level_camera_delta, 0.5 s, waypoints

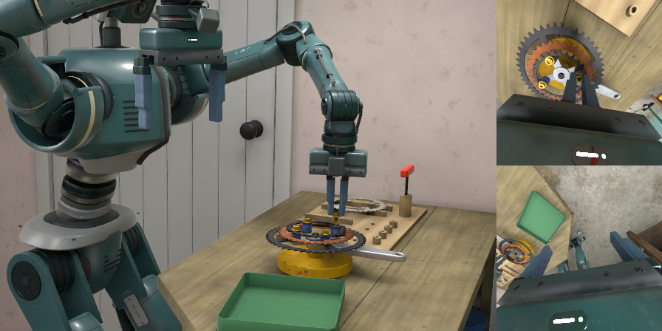R -91 133 996, 0 100 1, -74 0 -67, 110. L 183 370 1400, 0 100 0, 98 0 -22, 11. Base. Camera 1339, 0 20 98, 100 -1 0

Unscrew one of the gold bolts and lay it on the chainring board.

R500500500 L523490523500583500498 B500500500
